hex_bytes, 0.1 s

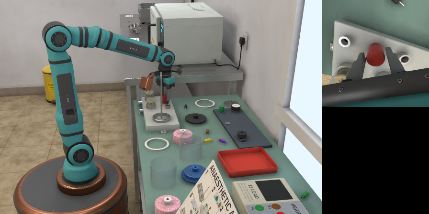R 16 782 1856, 0 100 0, 61 0 -79, 45. Base. Camera 849, 0 41 91, 100 1 0

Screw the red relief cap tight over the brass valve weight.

800800800802801585976800800800
